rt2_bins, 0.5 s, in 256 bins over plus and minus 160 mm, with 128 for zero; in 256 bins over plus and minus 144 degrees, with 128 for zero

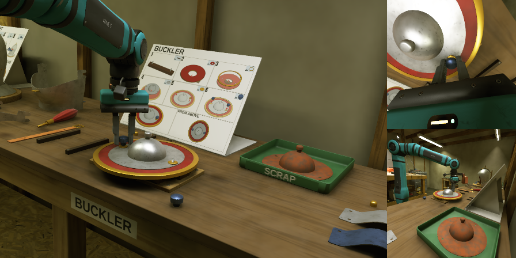R 463 364 56, 0 0 -100, -93 36 0, 23. Camera 58 -403 342, 61 74 -28, 79 -61 7

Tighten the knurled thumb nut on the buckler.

0 129 128 128 128 128 75 255
